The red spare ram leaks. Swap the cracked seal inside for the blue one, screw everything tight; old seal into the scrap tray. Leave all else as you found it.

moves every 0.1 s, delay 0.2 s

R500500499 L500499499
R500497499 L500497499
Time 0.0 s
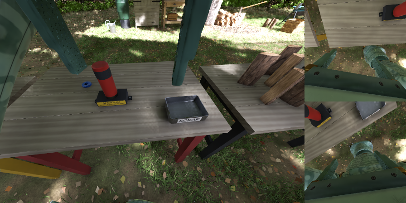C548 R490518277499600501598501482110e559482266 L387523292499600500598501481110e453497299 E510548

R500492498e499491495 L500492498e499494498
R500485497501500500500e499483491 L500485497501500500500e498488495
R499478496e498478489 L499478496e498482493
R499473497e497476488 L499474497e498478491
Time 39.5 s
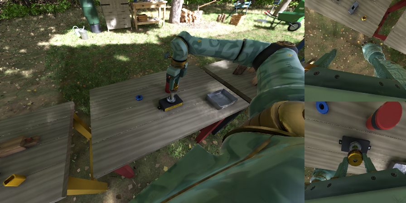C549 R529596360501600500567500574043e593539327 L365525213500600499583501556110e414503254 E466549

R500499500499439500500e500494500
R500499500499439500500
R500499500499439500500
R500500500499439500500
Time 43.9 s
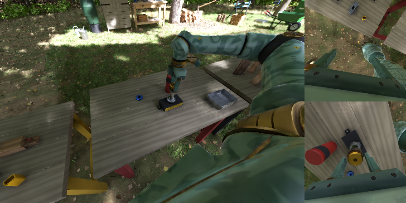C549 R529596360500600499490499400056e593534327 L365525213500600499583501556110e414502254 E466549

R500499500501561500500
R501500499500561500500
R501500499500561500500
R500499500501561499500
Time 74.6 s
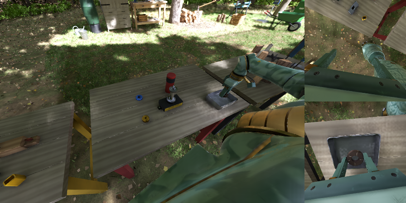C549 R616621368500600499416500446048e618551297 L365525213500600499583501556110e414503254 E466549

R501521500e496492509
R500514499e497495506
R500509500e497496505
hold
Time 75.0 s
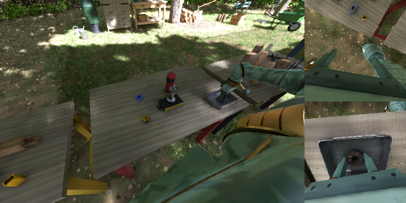C549 R617632368500600500416500446048e617548301 L365524213500600499583501556110e414502254 E466549

R500503500
hold
hold
R501503499500500500513
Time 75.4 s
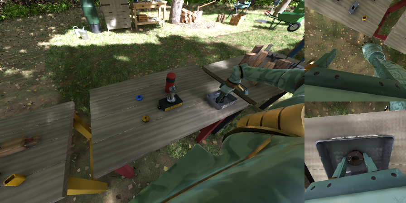C549 R617633368500600500416500446048e616548303 L365525213500600499583500556110e414503254 E466549

hold
hold
hold
R500499500
R499492500500500501500
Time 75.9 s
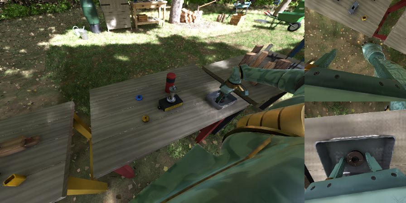C549 R617634368501600500416501446061e616548302 L365525213500600499583501556110e414503254 E466549

R499480500
R499461500
R498446500
R493438500
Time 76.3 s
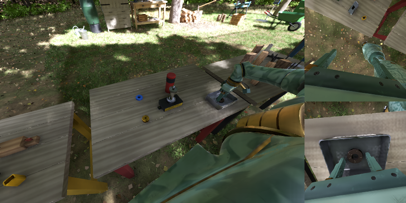C549 R617625368500600500416500446061e618548299 L365525213500600499583501556110e414502254 E466549

R485437500500500499503
R472441500
R460448501499500500503
R449460502
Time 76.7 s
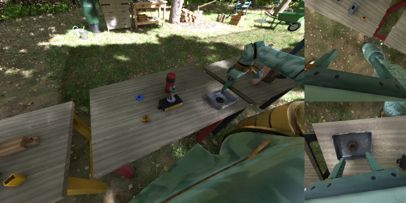C549 R610600368500600501416501446064e620544296 L365525213500600499583501556110e414503254 E466549

R441472503
R435482503
R434490503500500500504
R433495503
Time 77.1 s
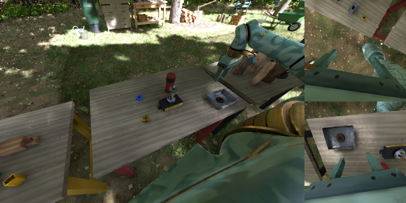C549 R590588370500600500416500446066e617541301 L365525213500600499583501556110e414503254 E466549

R433496503
R434496503
R434497502500500500505e468490533
R434497502e462489533
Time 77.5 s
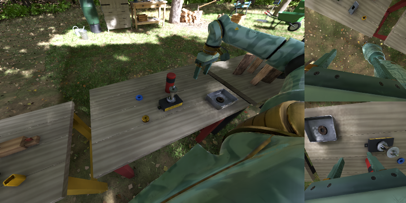C549 R559585371500600500415500447070e606538316 L365525213500600499583501556110e414503254 E466549

R433496503500500501500e459490531
R433497503
R434497504500499501504
R434498503
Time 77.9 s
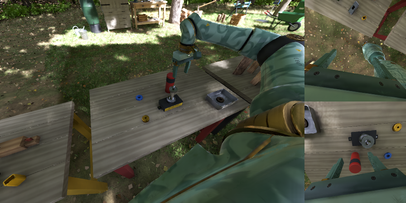C549 R534584373501600500415500447075e593535327 L365525213500600499583501556110e414503254 E466549

R434501503
R435508503
R436516504500500501504
R441528503
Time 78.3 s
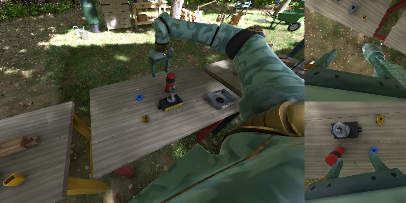C549 R503585374501600500416500446079e566533339 L365525213500600499583501556110e414502254 E466549

R448538503
R459549503
R469556502
R480560502
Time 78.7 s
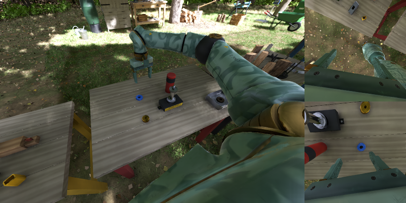C549 R483597375500600499416500446083e548538341 L365525213500600499583501556110e414502254 E466549

R489558502
R496545501
R500530501
R501514501
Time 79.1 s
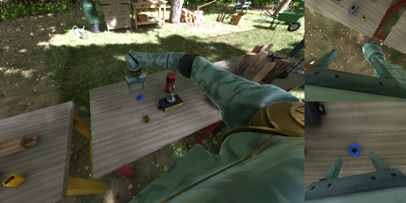C549 R475621376500600499416500446083e535551338 L365525213500600499583501556110e414502254 E466549

hold
hold
hold
R501500500
hold
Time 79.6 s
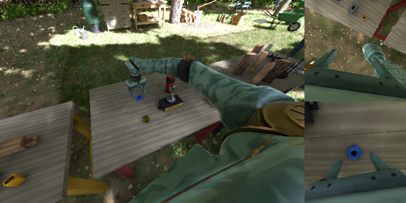C549 R474627376500600500416500446083e534556337 L365525213500600499583501556110e414502254 E466549

R502500501
hold
hold
hold
R501506497
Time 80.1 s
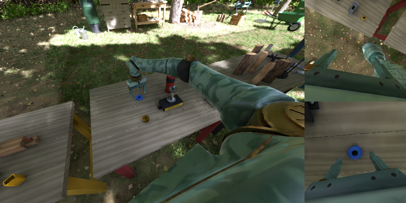C549 R475627376500600500416500446083e534556337 L365525213500600499583501556110e414502254 E466549

R502513496
R503518496
R502516497
R501510498
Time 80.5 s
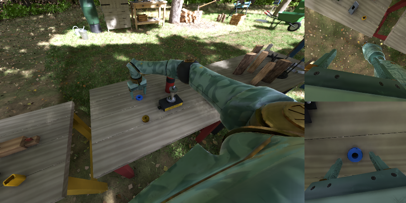C549 R475630375500600500416500446083e534557337 L365525213500600499583501556110e414502254 E466549

hold
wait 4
R500498499
hold
R500499500
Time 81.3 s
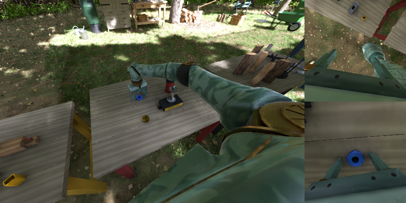C549 R476634375500600500416500446083e534560336 L365525213500600499583501556110e414502254 E466549

hold
hold
R500499499500501500460
R500499499500501500460
R501499500500500500460
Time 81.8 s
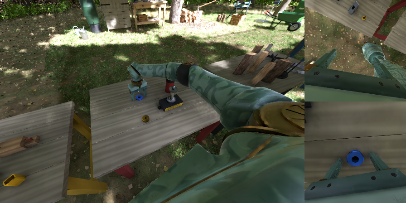C549 R476634375500600500416500446083e534560337 L365525213500600499583501556110e414502254 E466549

R501500500500500500482
R500498500
R500492499500498500500
R501482499500497500500
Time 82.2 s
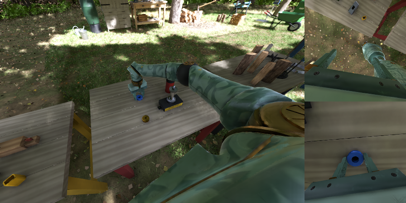C549 R476634375500600500415500447048e534559337 L365525213500600499583501556110e414502254 E466549

R505466499500494500500
R510452498500491500500
R519445495500489500500
R528446492500489500500
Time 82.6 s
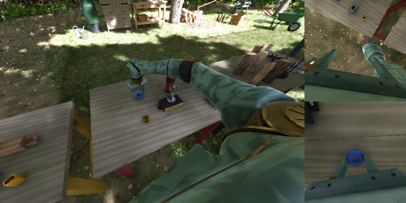C549 R476626375500600500418500443048e537555338 L365525213500600499583501556110e414502254 E466549

R538452489499488500500
R546459487499488499500
R552466486499489499500
R555471485499490499500
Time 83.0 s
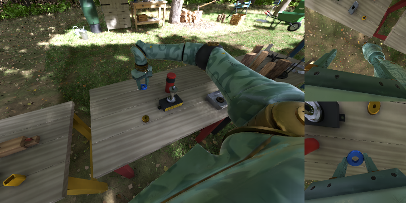C549 R489603371499600501430500429048e558540340 L365525213500600499583501556110e414502254 E466549

R557474484499490499500
R557476484499489499500
R555480485499489499500
R549486487499490500500
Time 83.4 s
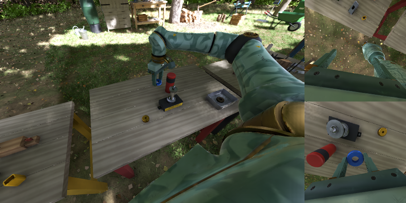C549 R509592366500600501440500420048e575536336 L365525213500600499583501556110e414502254 E466549

R533499491500492500500
R516510495500495499500
R505510498499497499500
hold
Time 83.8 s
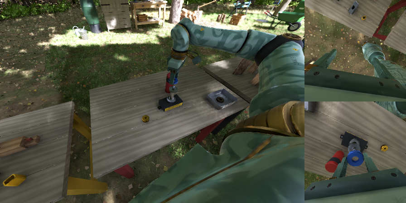C549 R528587361499600500452500412048e592535327 L365525213500600499583501556110e414502254 E466549

R500500500500500500500
hold
R500501500
R500507500
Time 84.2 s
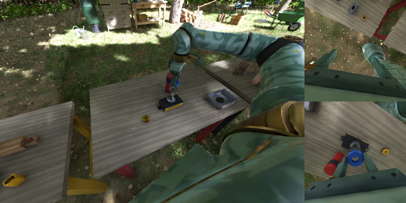C549 R529589360500600500454500411048e593536327 L365525213500600499583501556110e414502254 E466549

R500513499
R500516499
R500516500
R500514500
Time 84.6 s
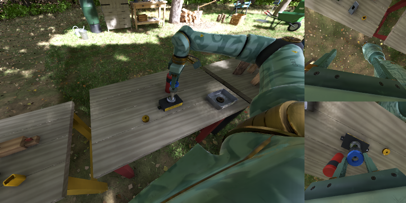C549 R529593360500600500454500411048e593537327 L365525213500600499583501556110e414502254 E466549

R500512500
R500511499
R500511500
R500509500
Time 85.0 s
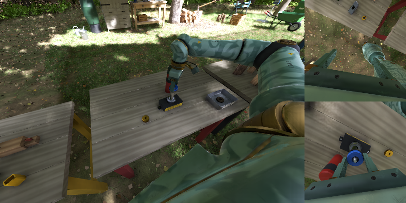C549 R529599360500600500454500411048e593538327 L365525213500600499583501556110e414502254 E466549

hold
hold
R500506500
R500503500
R500500500
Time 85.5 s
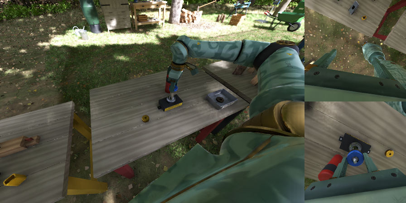C549 R529599361500600500454500411048e593539328 L365525213500600499583501556110e414503255 E466549

R500497500
hold
hold
hold
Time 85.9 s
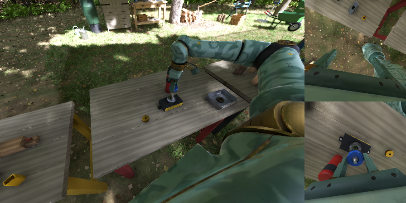C549 R529599360500600500454500411048e593538327 L365525213500600499583501556110e414502254 E466549

R500497500501500500513
hold
R500497499
hold
R500496500500498500500
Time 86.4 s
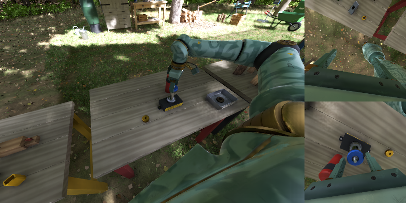C549 R529598360500600500454501411061e593538327 L365525213500600499583501556110e414502254 E466549

R500489500500495500500
R498478498500487500500
R495465495499476500500
R486474489499468500504
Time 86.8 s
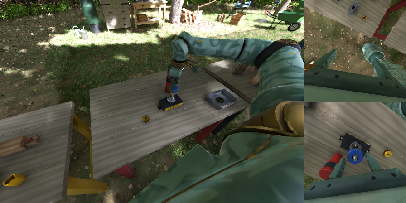C549 R529595360500600500459501409061e593538327 L365525213500600499583501556110e414502254 E466549

R474502480500465500500
R466527475500466500506
R465537474500469500500
R465540474500472500503e473509514
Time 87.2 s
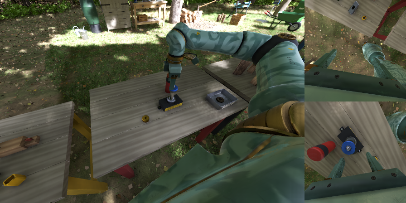C549 R519592353500600500509500400069e588536330 L365525213500600499583501556110e414502254 E466549

R465541473499473501500e469510514
R465541473499472501503
R465542474500472501500
R466540475500473501503
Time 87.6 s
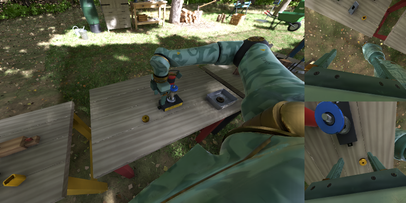C549 R506607344501600500544500410075e578538335 L365525213500600499583501556110e414502254 E466549

R468538476500475501500
R473531480500479501500
R482521485500486501500
R490511492500492501500
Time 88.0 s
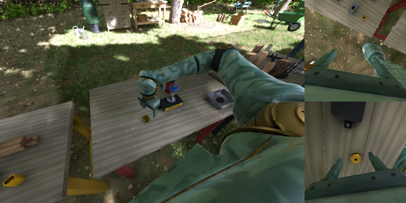C549 R492623334501600500575500433078e563545339 L365524213500600499583501556110e414502254 E466549

R496505497
hold
hold
hold
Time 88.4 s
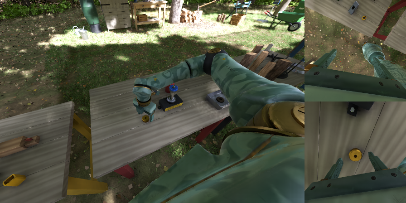C549 R488628331500600500581500442078e556549340 L365524213500600499583501556110e414502254 E466549

R501505499
R501511499
R501514500
R500513500
R500508499
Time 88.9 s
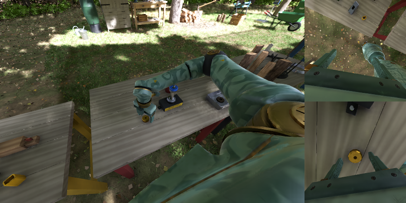C549 R489631331500600500581500441078e556551339 L365525213500600499583501556110e414502254 E466549

R500503499
hold
hold
R500499500500500500460
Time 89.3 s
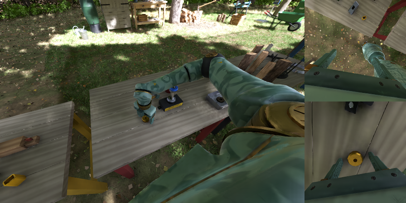C549 R489634331500600500581500441078e556552339 L365525213500600499583501556110e414502254 E466549

R500499500500500500460
R500499500500500500467
hold
R501498500
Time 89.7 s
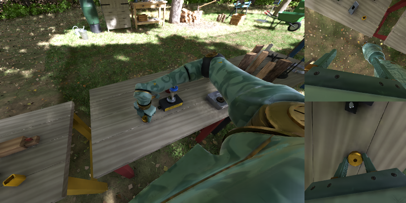C549 R489634331500600500581500441043e556552339 L365525213500600499583501556110e414502254 E466549

R501492500500498500500
R501483500500494500500
R502467501500489500500
R506454504500485500500
R512447509500482500500
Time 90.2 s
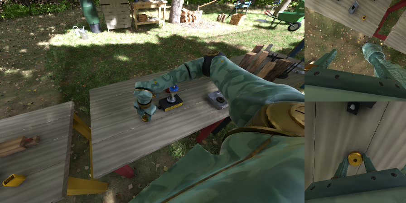C549 R489629331500600500584500446043e557548340 L365524213500600499583501556110e414502254 E466549

R520447513500480499500
R528451519500479499500
R534456524500480499500
R539463528500481500500
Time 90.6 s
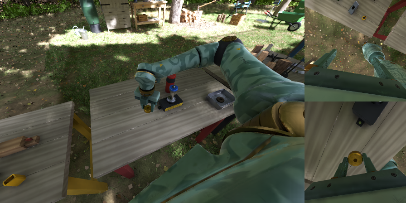C549 R493610334500600500594500467043e564538339 L365525213500600499583501556110e414502254 E466549

R542468530500482500500
R544472531500483499500
R544474531500483499500
R542479530500483499500
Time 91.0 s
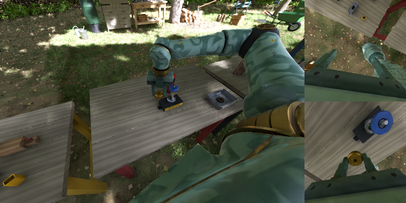C549 R511593347499600500600501497043e584529332 L365525213500600499583501556110e414502254 E466549

R538486528500484499500
R525499518500489499500
R512509508500494500500
R504509503500497500500
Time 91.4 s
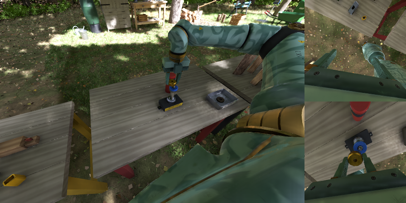C549 R526586358500600500598500518043e592529327 L365524213500600499583501556110e414502254 E466549

hold
hold
hold
R500501499500496500500
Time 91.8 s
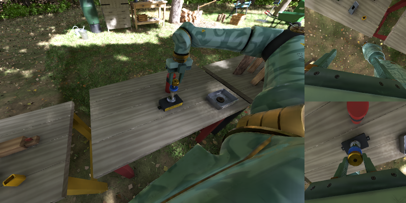C549 R529589360500600500597500524043e593530326 L365524213500600499583501556110e414502254 E466549

R500504499500493500500
R500505500500492500500
R500505500500494500500
R500505500500496500500
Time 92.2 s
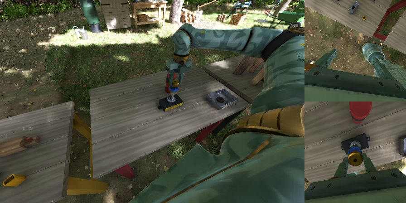C549 R529590360500600500595500531043e593531326 L365524213500600499583501556110e414502254 E466549

R500504499
R500502499
hold
hold
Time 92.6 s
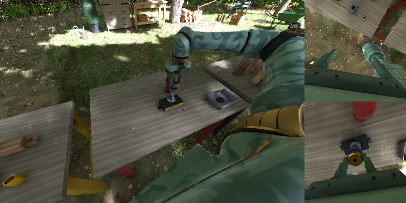C549 R529593360500600500594500535043e593531326 L365524213500600499583501556110e414502254 E466549

hold
R500502500
R500504500500504500500
R500503500501525500500
R500500499501547500500
